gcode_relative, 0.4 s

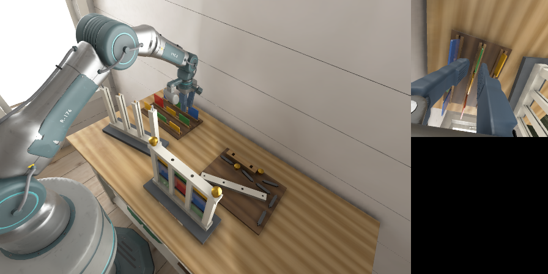R 717 40 861, -1 0 -100, -100 9 1, 22. Base. Camera 99 -431 1500, 60 32 -73, 56 -82 11

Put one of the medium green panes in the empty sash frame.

G91 G1 X-0.1 Y-0.3 Z-10.2 A0.0 B-0.1 C-0.6 S22.1
